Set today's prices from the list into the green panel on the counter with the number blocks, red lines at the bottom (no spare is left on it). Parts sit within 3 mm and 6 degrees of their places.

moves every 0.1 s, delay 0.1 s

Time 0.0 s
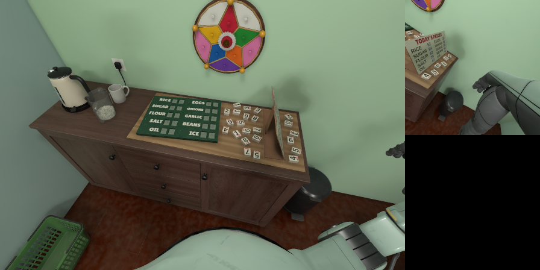C548 R647619321500600500535500594115t519487648i527625649m505626650r484626645e584623271 E521549

hold
R500498500
R500492500e500492500
R500484500e500484500
R499477500e501478500
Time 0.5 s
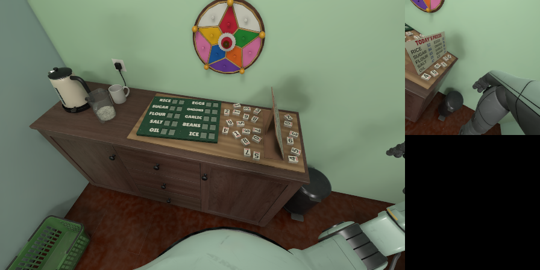C548 R647619321500600500535500594115t519487648i527625649m505626650r484626645e584623271 E521549

R499474500e502477501
R500477500e501478501
R500480500e500480500
R500481500e499481500
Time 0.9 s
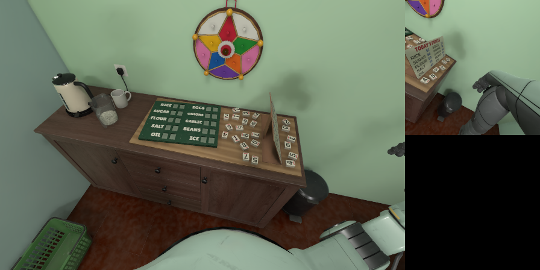C548 R647618321500600500535500594115t519487648i527625649m505626650r484626645e585623271 E521549

R500480500e500480500
R500480500e500480500
R500482500e499481500
R500487500e497484499
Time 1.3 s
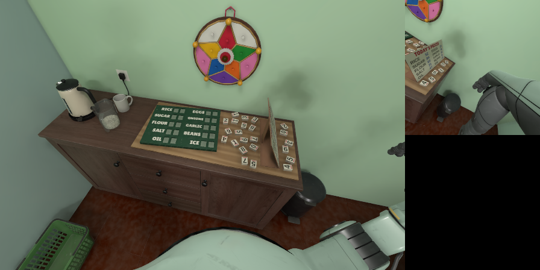C548 R647618321500600500535500594115t519487648i527625649m505626650r484626645e585623271 E521549

R499494500
hold
hold
hold
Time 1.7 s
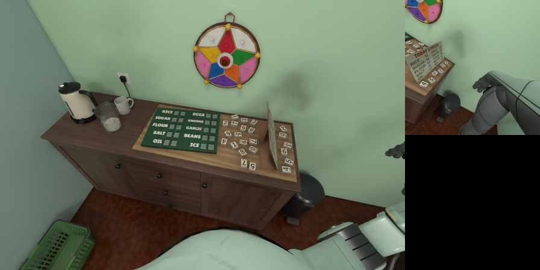C548 R647620321500600500535500594115t519487648i527625649m505626650r484626645e584623271 E521549

hold
R500499500
B500500506
B500500516
B500500529
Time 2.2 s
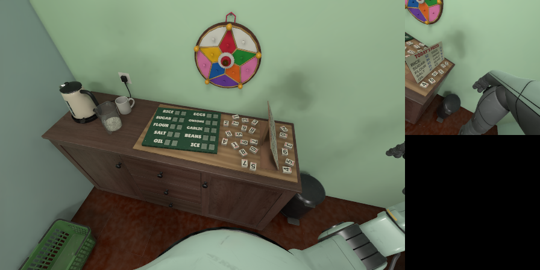C548 R647619321500600500535500594115t519487648i527625649m505626650r484626645e584623271 E521549

R499500502 B500500540
R498500502 B500500549
R498499502 B500500555
R499499501 B500500558
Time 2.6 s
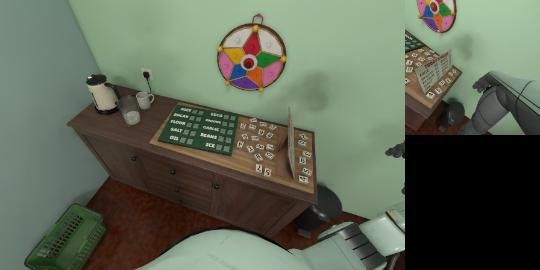C548 R647619322500600500535500594115t519487648i527625649m505626650r484626645e585623269 E521549

B500500559
B500500557
B500500553
B500500546
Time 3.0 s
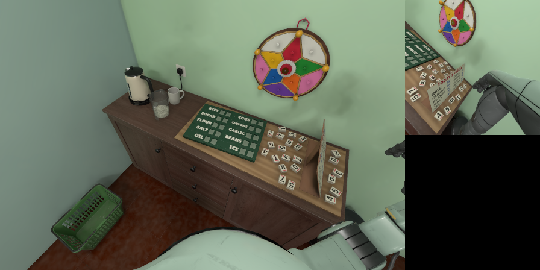C548 R647619322500600500535500594115t519487648i527625649m505626650r484626645e585623269 E521549

B500500536
B500500525
R501500498 B500500512
B504500503
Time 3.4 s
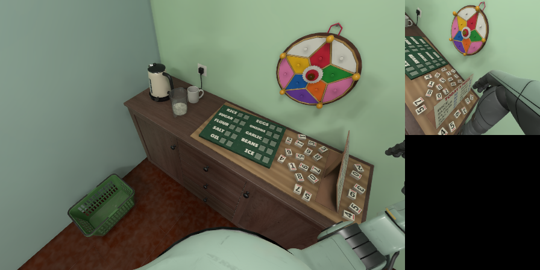C548 R647619322500600500534500594115t519487648i527625649m505626650r484626645e584623271 E521549

R501500498 B513500499
B525500499
B536500500
B545500500
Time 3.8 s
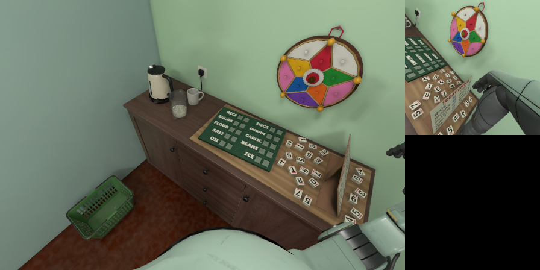C548 R647619322500600500535500594115t519487648i527625649m505626650r484626645e584623270 E521549

B551500500
B554500500
B554500500
B551500500
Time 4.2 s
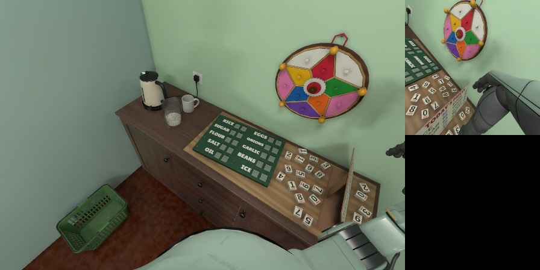C548 R647619321500600500535500594115t519487648i527625649m505626650r484626645e583623268 E521549

B544500500
B536500500
B525500500
B513500500
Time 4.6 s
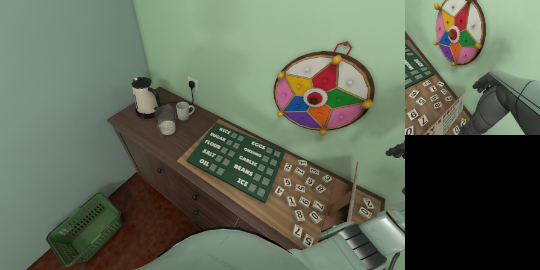C548 R647620321500600500534500594115t519487648i527625649m505626650r484626645e583623269 E521549

hold
hold
hold
hold
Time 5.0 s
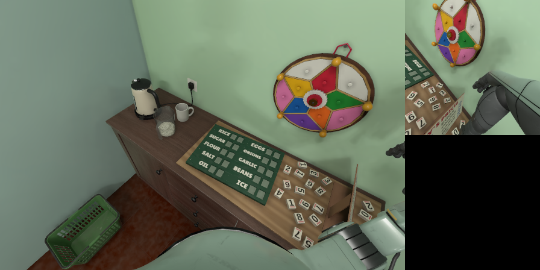C548 R647619321500600500535500594115t519487648i527625649m505626650r484626645e584623272 E521549

hold
hold
hold
hold
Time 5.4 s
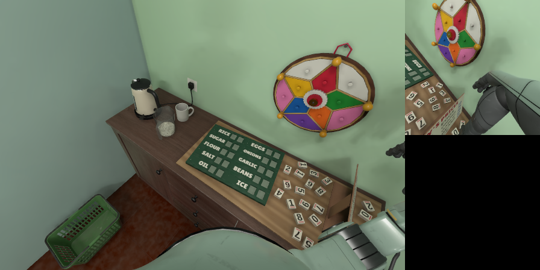C548 R647619321500600500535500594115t519487648i527625649m505626650r484626645e584623271 E521549

E490500
E465500
E432500
E403500
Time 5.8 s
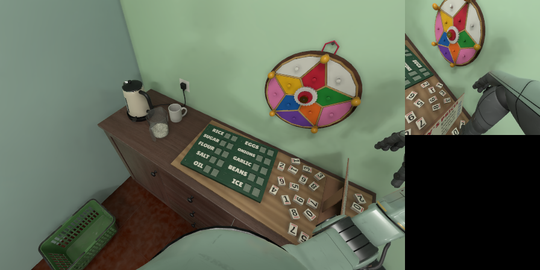C548 R639619333500600500527500596115t519487648i527625649m505626650r484626645e581623277 E516549

E389500
E395500
E419500
hold
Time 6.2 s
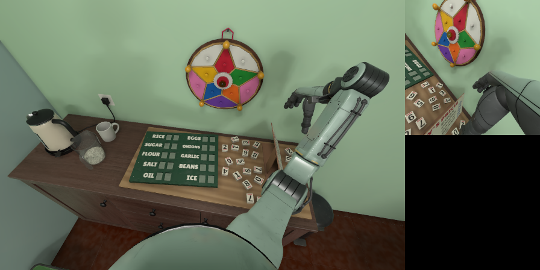C548 R581619384500600500482500598115t519487648i527625649m505626650r484626645e552623308 E490549

hold
hold
hold
hold
hold
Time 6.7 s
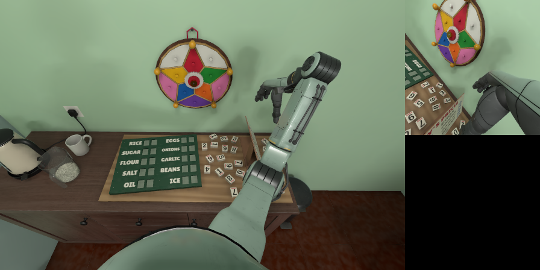C548 R563619392500600500471500596115t519487648i527625649m505626650r484626645e543623314 E484549

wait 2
B501500503
B503500506
B504500510
B505500512
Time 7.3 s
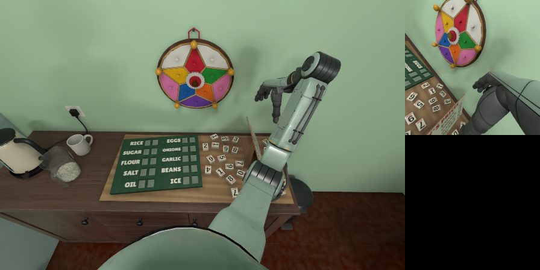C548 R563619392500600500471500596115t519487648i527625649m505626650r484626645e544623314 E484549

B506500514
B507500515
B507500516
B507500516
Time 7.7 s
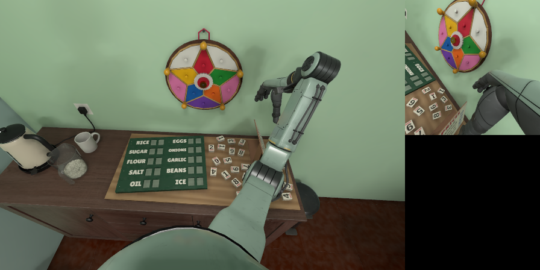C548 R563619392500600500471500596115t519487648i527625649m505626650r484626645e544623313 E484549

B506500515
B505500512
B504500509
B503500506
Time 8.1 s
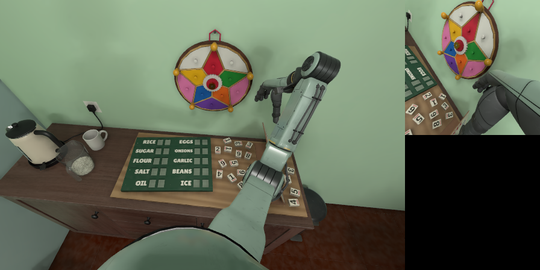C548 R563619392500600500471500596115t519487648i527625649m505626650r484626645e544623313 E484549

B502500504
hold
B501500502
B501500503
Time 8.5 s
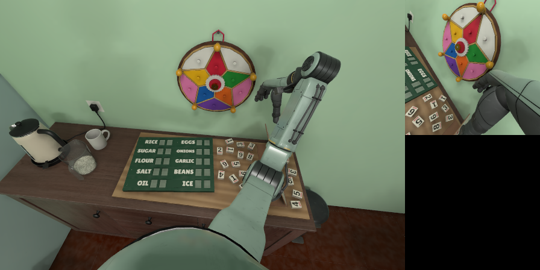C548 R563619392500600500471500596115t519487648i527625649m505626650r484626645e543623314 E484549

B502500505
B503500506
B503500507
B503500508
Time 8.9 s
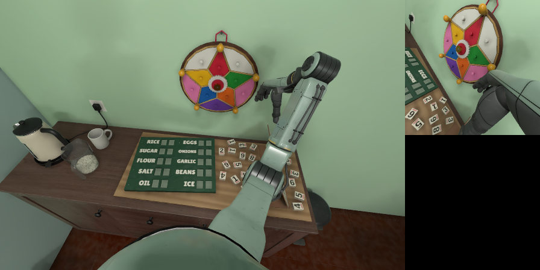C548 R563619392500600500471500596115t519487648i527625649m505626650r484626645e544623314 E484549

B503500508
B504500508
B503500507
B503500506
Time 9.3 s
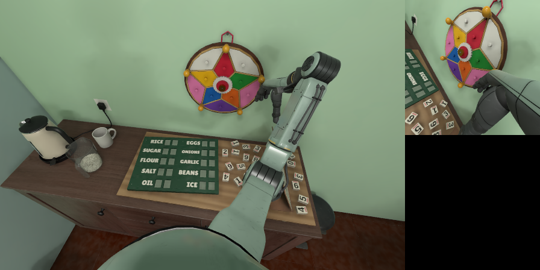C548 R563619392500600500471500596115t519487648i527625649m505626650r484626645e544623314 E484549

B502500505
B502500504
B501500503
hold
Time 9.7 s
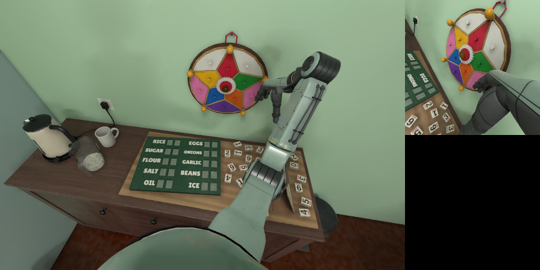C548 R563619392500600500471500596115t519487648i527625649m505625650r484626645e543623314 E484549

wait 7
Rm500501500
hold
hold
hold
hold
hold
hold
Rm499500499
hold
hold
Rm500501500
Ri498500500m500493500r500497500
Ri496500500m500463493r500471500
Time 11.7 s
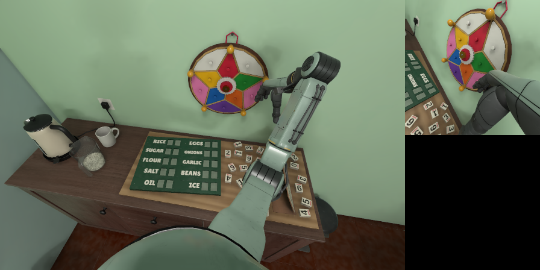C548 R563619392500600500471500596115t519487648i527625649m505625649r484626645e543623314 E484549

Ri494500499m501436468r501436480
Ri494500499m502441448r502430450
Rm505466450r503454437
Rm502490475r502484459
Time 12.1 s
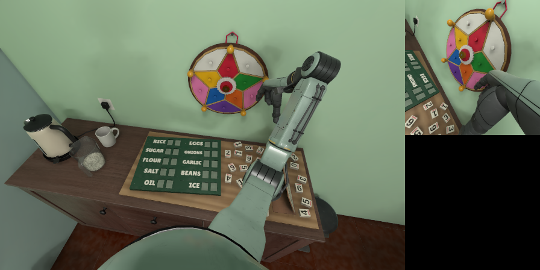C548 R563619392500600500471500596088t519487647i521625648m506563620r484563626e543623314 E484549

Rm500497489
Rr500500494
hold
hold
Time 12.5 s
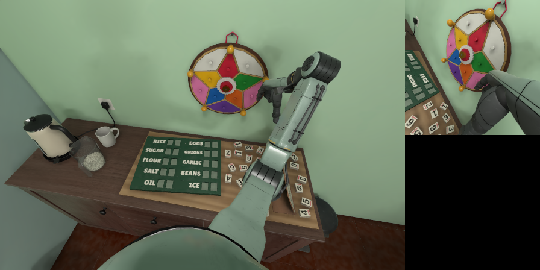C548 R563619392500600500471500596083t520487647i520625648m508553591r486548584e543623314 E484549

Rm500500499
hold
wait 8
R504504498t500503501i500491502
R509510495500500499500t500506501i500487502
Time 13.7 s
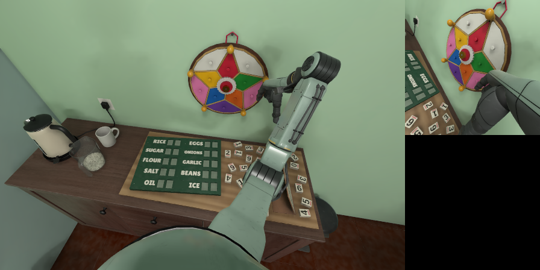C548 R564619392500600500471500596083t520487647i520625648m508553590r486548580e543623314 E484549

R519519491501500497500t500509501i500485501
R528528489501501496500t500510500i500488500
R537537490501501496500t500510500i500490500
R542543493502501495500t500511500i500490500
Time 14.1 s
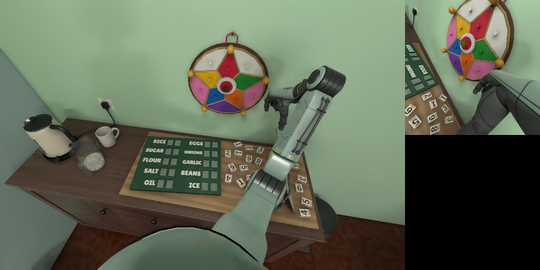C548 R573629388504600501472500596063t520498649i520607650m508553590r486548580e545627309 E484549

R544545496502501495500t500511500i500489500
R544546499502501495500t500511500i500489500
R543548501502501494500t500511500i500495500
R541549503502501494500t500511500i500495500
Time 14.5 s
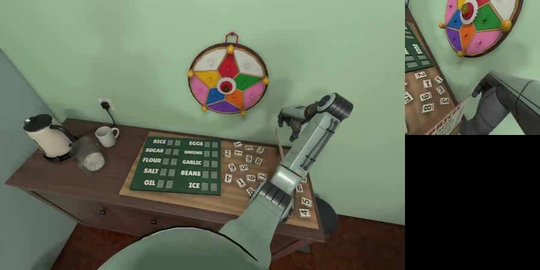C548 R593650387511599503473500596043t520511649i520594650m508553589r486548580e548631302 E484549

R539550504502501494500t500502500i500496500
R538551504502501493500t501513499i502482498m500500497r500501497
R534551503502501493500t499500500i500499500m500500501r500500499
R529549503503501494500t499503500m500500501
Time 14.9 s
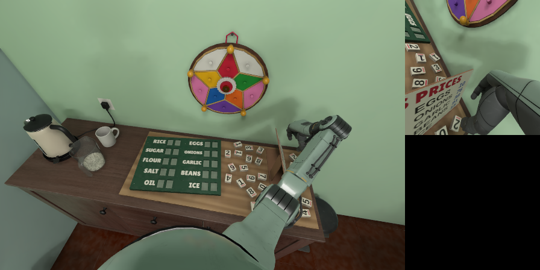C548 R610672388519598504474501597027t520521648i521583649m508552588r486549579e552631299 E484549

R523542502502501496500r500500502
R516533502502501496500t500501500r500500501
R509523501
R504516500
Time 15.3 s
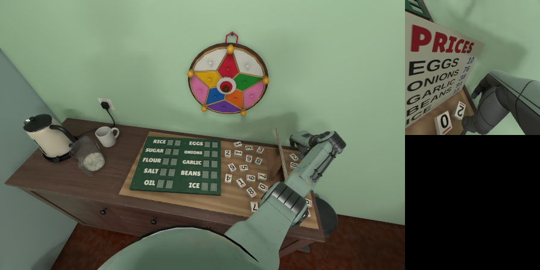C548 R620690389524597506476500597031t519521649i520590650m508552590r486548580e555628299 E484549

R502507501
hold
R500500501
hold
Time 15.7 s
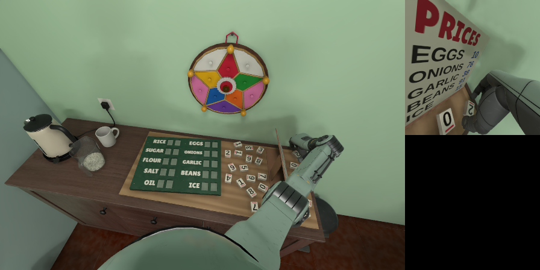C548 R621693389525597507476499597031t519522649i520590650m508552590r486548580e556627299 E484549

hold
hold
hold
R500496500t501504500i500497500
R500492500t501505500i500495500
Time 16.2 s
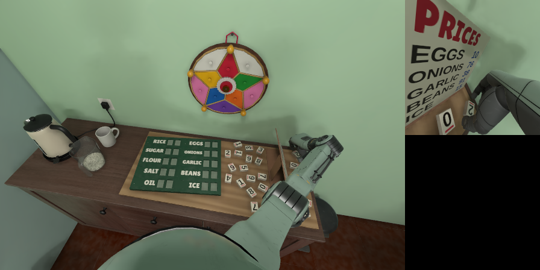C548 R621693389525597507476499597031t519522649i520590650m508552590r486548580e556627299 E484549

R500490500500501500500t500505500
R500489500500503501500
R500490500499508503500t501515497i502486497m500500497r500500498
R500492500499514504500t500501500i500499500m500501500r501500500
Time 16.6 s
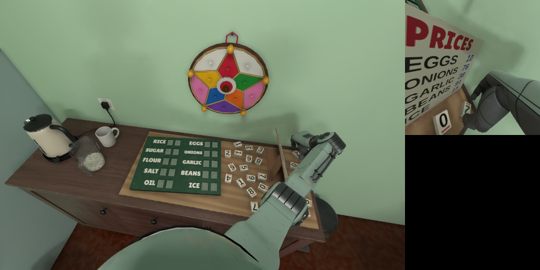C548 R621688389524597506479499598023t519527649i520586650m508552590r486548580e556628299 E484549

R500495501499520506500t501509498i501490498m500500499r500500499
R501497501500525508500t499493501i498506501m500500502r500500501
R502498501501528508500i499504501
R502499500502529508500
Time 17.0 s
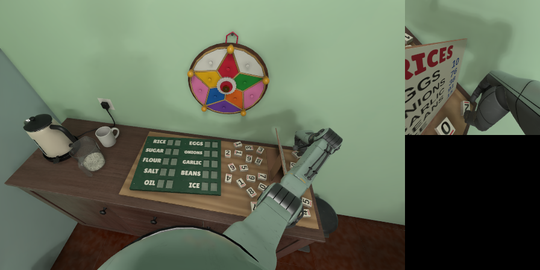C548 R621686389514599499512499599015t520532648i520580649m508552589r487548579e553630299 E484549

R502499500503529508500
R502500501503529508500
R504501503504530507500
R506502504505530507500
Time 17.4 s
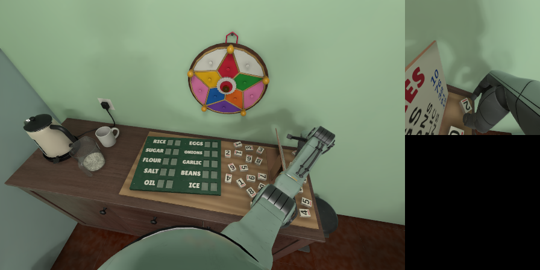C548 R621686390501600500554500584022t519528648i520584650m508553590r487548580e550632299 E484549

R507504505506527506500
R509505507505524504500
R508508507504520503500
R506509506504514502500
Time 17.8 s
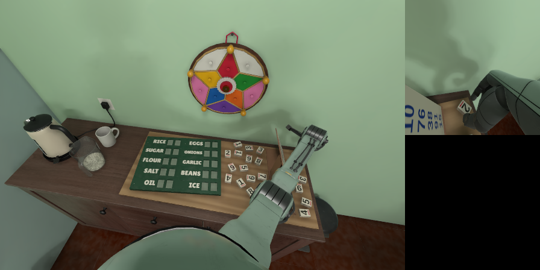C548 R625688393494599509582500557022t519527648i520584650m508553590r487548580e549631302 E484549

R504511503502508501500
R502508502501504500500
R500505501
R500503500500501499500
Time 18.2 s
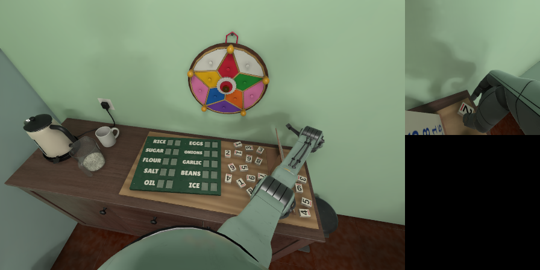C548 R626692394493599512588500547022t519527648i520584650m508553590r487548580e549628304 E484549

hold
R499500500500500500500
hold
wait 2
R500505500500501500500
